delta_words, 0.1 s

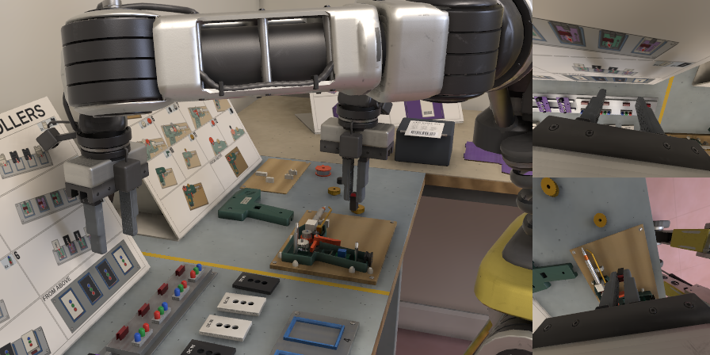R 145 415 998, 0 100 0, 91 0 -41, 10. L -212 395 802, 0 100 0, 49 0 87, 52. Base. Camera 495, 0 36 93, 100 1 0

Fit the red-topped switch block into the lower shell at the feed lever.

R left 27 down 6 near 46 ccw 2 close 4 L right 0 B500500500
